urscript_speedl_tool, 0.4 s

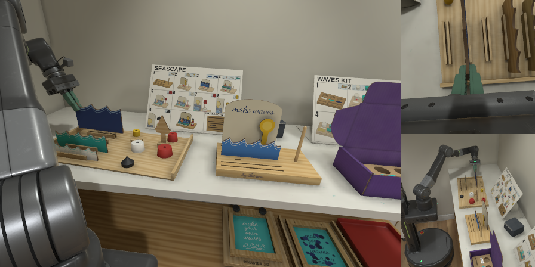R -462 260 756, 46 88 -8, -17 0 -99, 5. Base. Camera 377, 2 41 91, 100 -5 0

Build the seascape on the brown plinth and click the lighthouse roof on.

speedl(in_tool([0.210, 0.100, -0.058, 0.01, -0.01, -0.02]), a=5)
rq_move(255)
set_base([0.000, 0.000, 0.000])
